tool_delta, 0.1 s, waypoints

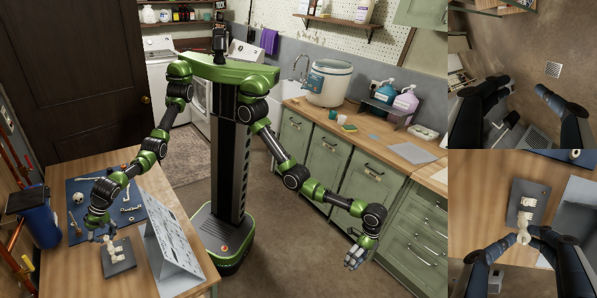R -460 883 663, 3 100 3, 69 -4 73, 16, tips 0 -17 144, 12 16 145, -12 16 146. L 542 962 604, -46 78 -43, 73 60 32, 40, tips 0 29 146, 12 -28 147, -12 -28 147. Base. Camera 1069, 1 55 83, 100 -2 0

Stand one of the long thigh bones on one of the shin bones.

R500500505501501502486t500519492i500485494m500482493 L500500500498500500501t500499500i500500500m500500500 B500500500
